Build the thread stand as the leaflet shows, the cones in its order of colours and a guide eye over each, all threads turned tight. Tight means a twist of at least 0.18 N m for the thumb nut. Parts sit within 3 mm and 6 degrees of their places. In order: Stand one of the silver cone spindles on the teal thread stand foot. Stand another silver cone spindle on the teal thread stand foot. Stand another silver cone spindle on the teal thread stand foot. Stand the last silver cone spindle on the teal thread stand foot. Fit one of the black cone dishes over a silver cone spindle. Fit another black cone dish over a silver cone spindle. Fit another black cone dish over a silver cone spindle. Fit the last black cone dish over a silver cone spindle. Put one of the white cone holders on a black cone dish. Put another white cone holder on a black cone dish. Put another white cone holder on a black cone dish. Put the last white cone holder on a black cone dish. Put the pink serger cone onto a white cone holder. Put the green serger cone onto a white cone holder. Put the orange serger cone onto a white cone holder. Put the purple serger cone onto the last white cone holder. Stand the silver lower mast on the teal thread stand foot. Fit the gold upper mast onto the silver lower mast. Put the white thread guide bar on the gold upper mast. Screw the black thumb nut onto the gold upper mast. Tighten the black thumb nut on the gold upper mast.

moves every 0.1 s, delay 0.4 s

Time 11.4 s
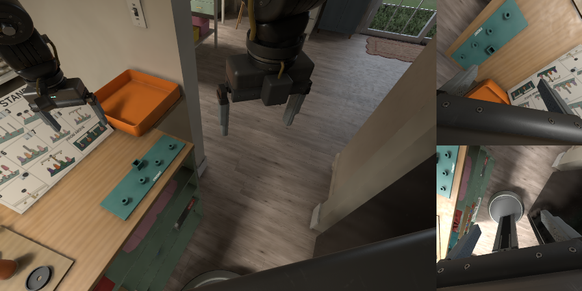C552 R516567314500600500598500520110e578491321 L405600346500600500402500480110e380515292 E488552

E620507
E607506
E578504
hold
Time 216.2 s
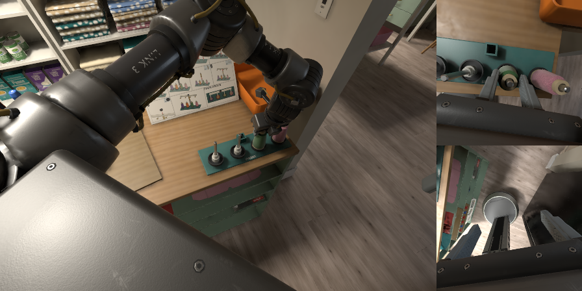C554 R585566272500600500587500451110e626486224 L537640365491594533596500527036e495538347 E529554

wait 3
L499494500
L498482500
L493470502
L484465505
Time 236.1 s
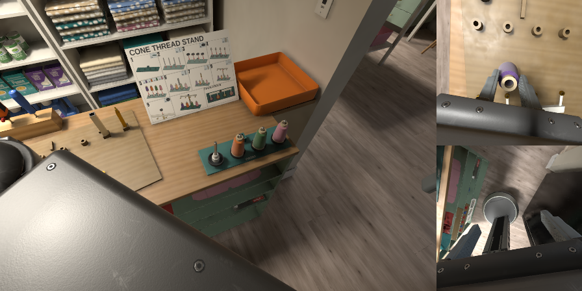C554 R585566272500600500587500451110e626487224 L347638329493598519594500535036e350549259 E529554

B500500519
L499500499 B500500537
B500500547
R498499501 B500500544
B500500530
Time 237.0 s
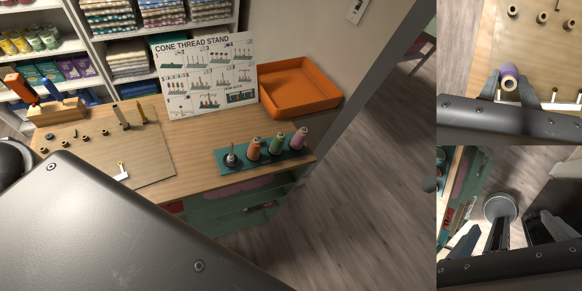C554 R585566272500600500587500451110e626487224 L347638329493598519594500535036e350549259 E529554

hold
hold
hold
hold
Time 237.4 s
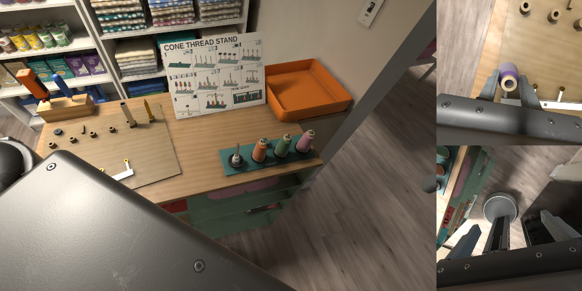C554 R585566272500600500587500451110e626487224 L347638329493598519594500535036e349549259 E529554

hold
L507499510500501500500
L514499522500502500500
L524499537500503500500
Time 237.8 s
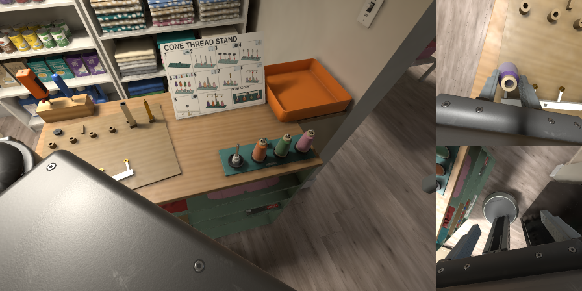C554 R585566272500600500587500451110e626487224 L347638329493598519594500535036e350549259 E529554

L531499545500504500500e501504547
L538498549500505500500e503504553
L542498547500504500500e507504555
L546498544500504500500e510502556
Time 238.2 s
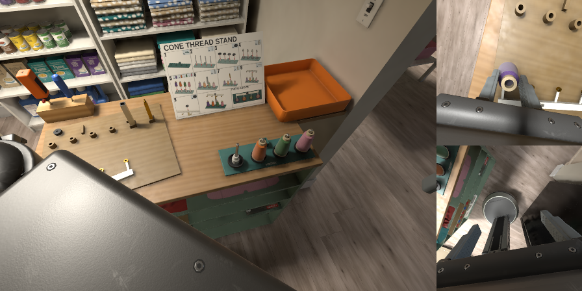C554 R585566272500600500587500451110e626487224 L348638332493598519594500535036e349549263 E529554

L548498541500503500500e513503554
L550498536500503500500
L553497533
L555497530500502500500
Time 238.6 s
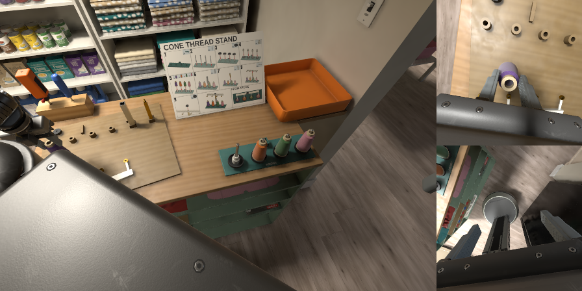C554 R585566272500600500587500451110e626486223 L362637350494598519596500529036e350550281 E529554

L557497528
L558498524500501500500
L559498521500501500500
L560498518
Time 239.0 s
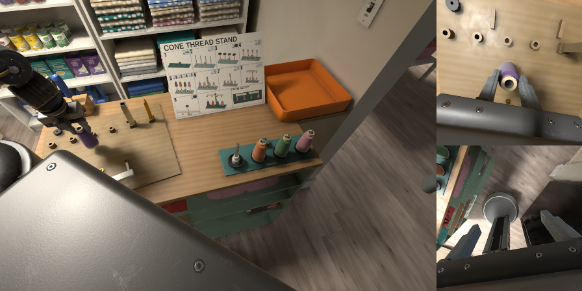C554 R585566272500600500587500451110e626487224 L379637364495598520597500526036e356551302 E529554

L561497516
L562495512
L562494510e542496542
Re500500499 L562492506500501500500e545488539
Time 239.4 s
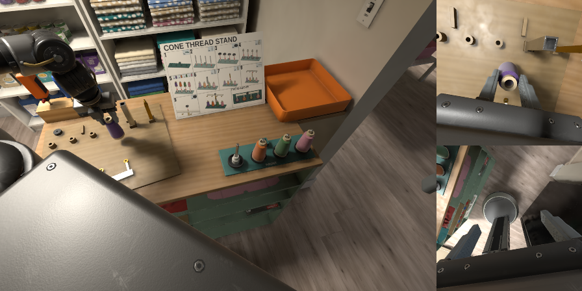C554 R585566272500600500587500451110e626487224 L403636375495598520597500524036e366551321 E529554

L562490503e548480536
L561487498500502500500e552473533
L561484494e554469529
L559482489500502500500e555468524
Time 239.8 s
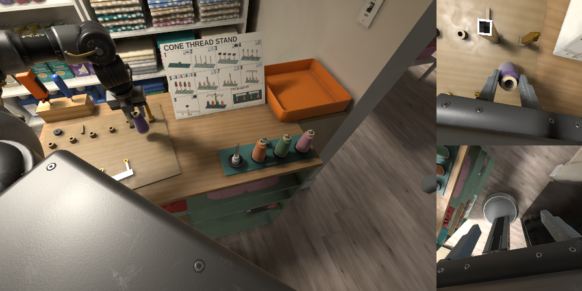C554 R585566272500600500587500451110e626487224 L424635380495598520597500524036e381551337 E529554

L558480485500502500500e553469519
L554478479500503500500e553469514
L551476475e550467509
L549474471500503500500e550468505
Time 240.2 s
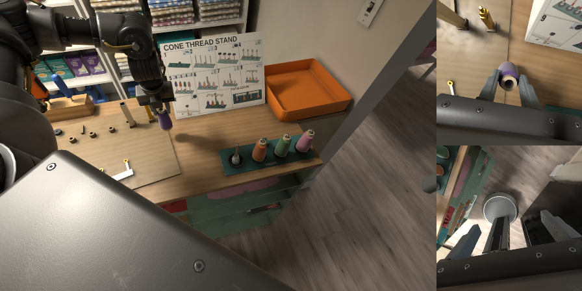C554 R585566272500600500587500451110e626486224 L451630380495598520598500522036e400542350 E529554

L547474468500503500500e549468501
L548474467499503500500e551467497
L548476467499503500500e553469494
L549481467499503500500
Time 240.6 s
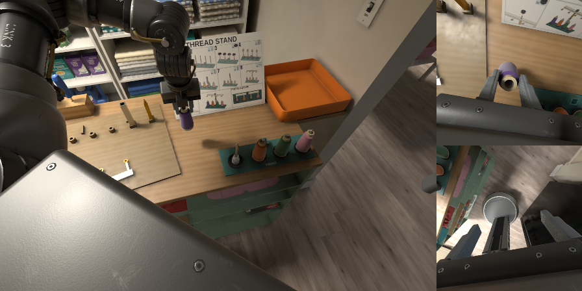C554 R585566272500600500587500451110e626487224 L472622373496598520598500519036e420530357 E529554

L550485467500503500500
L548495471e554490491
L543504476500501500500e552490488
L533509484e541495490
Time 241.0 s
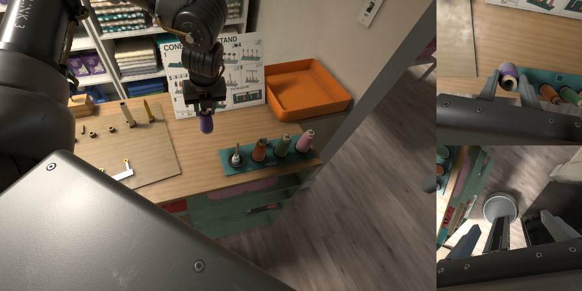C554 R585566272500600500587500451110e626486224 L490612361496598520599501515036e440517356 E529554

L521509491e526500494
L510506496
L502503499500501499500
hold
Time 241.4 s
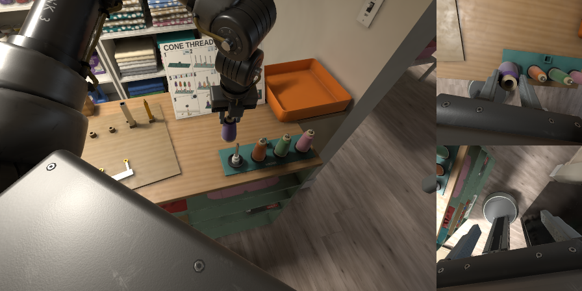C554 R585566272500600500587500451110e626486224 L508609350496598520599501513036e461512353 E529554

L499500500
hold
L501501499
L500505499
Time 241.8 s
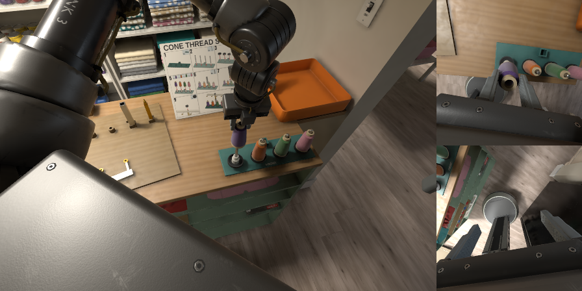C554 R585566272500600500587500451110e625486224 L514612347497598520599501513036e468512351 E529554

L500510500
L499515500
L500522501
L500532500
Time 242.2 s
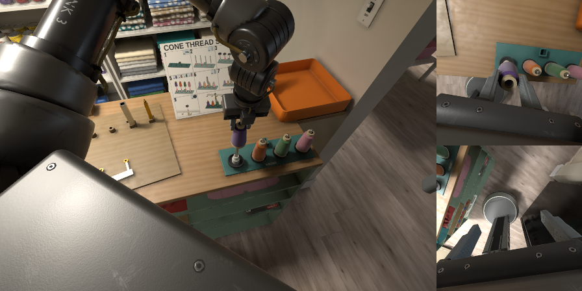C554 R585566272500600500587500451110e626486224 L514612347497598520599500512036e468512351 E529554

L500537500
L499536500
L500528500
L499521500e505514502
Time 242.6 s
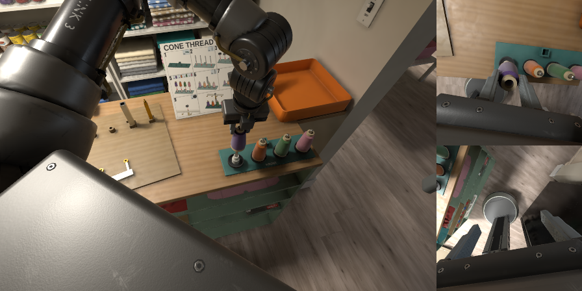C554 R585566272500600500587500451110e626486224 L514616347497598520599500512036e469517352 E529554

L500512499
L500505500
hold
hold
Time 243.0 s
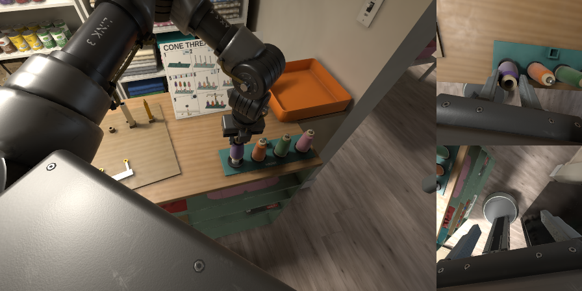C554 R585566272500600500587500451110e625486224 L514631347497598520599501512036e472527355 E529554

hold
L500501500
L500503499
L500505499
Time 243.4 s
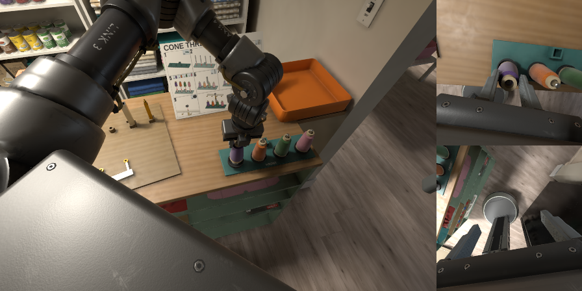C554 R585566272500600500587500451110e626486224 L514634347497598520599500512036e473529355 E529554

L500506499
L500506500
L500506500
L500506500
L499506500
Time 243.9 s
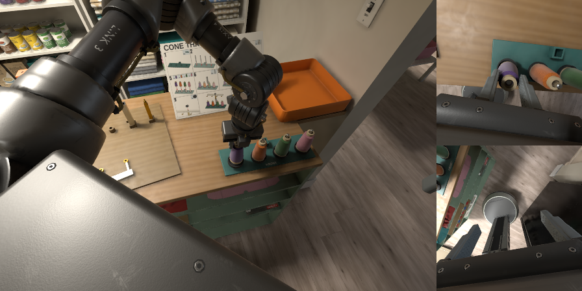C554 R585566272500600500587500451110e626486224 L514636347497598520599500512036e474530355 E529554

L500500500
hold
hold
L500500500
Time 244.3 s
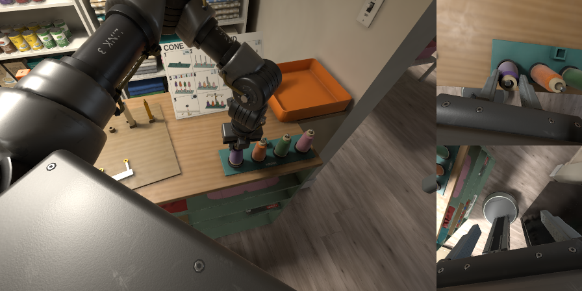C554 R585566272500600500587500451110e626486224 L514638347497598521599501512036e474532355 E529554

hold
hold
hold
hold
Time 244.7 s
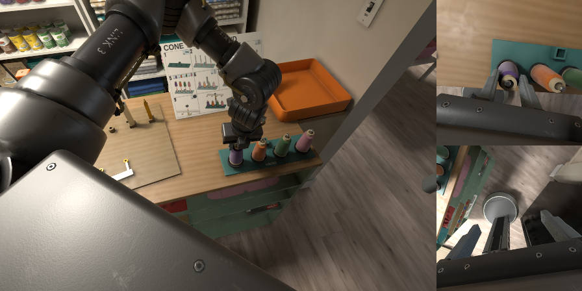C554 R585566272500600500587500451110e626486224 L514638347497598520599501512036e474532355 E529554

hold
L499502500
L499504500499499500500
L499507500
